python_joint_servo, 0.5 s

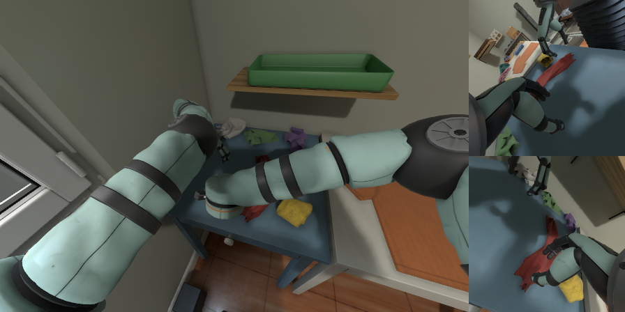R joints 120 14 -98 97 -143 97 -86, 470 117 820, 0 -1 -100, 98 -17 0, 41, tips 13 13 105, 18 66 105, 3 66 105. L joints 115 9 131 61 49 129 -8, 610 259 839, -1 -1 -100, 15 99 -1, 52, tips 13 -7 105, 18 -72 106, 3 -72 105. Torso joints 145. Base. Head 17 29. Camera 220 42 1258, 68 25 -69, 29 -96 -7
right.servo_j([2.096, 0.247, -1.717, 1.686, -2.492, 1.701, -1.502])
right.gripper.move(0.041)
right.move_thumb(0.013, 0.013, 0.105)
right.move_index(0.018, 0.066, 0.105)
right.move_middle(0.003, 0.066, 0.105)
left.servo_j([2.014, 0.155, 2.279, 1.070, 0.857, 2.257, -0.135])
left.gripper.move(0.052)
left.move_thumb(0.013, -0.007, 0.105)
left.move_index(0.018, -0.072, 0.106)
left.move_middle(0.003, -0.072, 0.105)
torso.move(0.145)
base.move(0.000, 0.000, 0.000)
head.move(0.301, 0.500)

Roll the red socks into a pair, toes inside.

right.servo_j([2.094, 0.245, -1.717, 1.680, -2.492, 1.699, -1.505])
right.gripper.move(0.040)
left.servo_j([2.009, 0.156, 2.278, 1.062, 0.860, 2.256, -0.131])
left.gripper.move(0.053)
base.move(0.000, 0.004, 0.008)
head.move(0.299, 0.500)
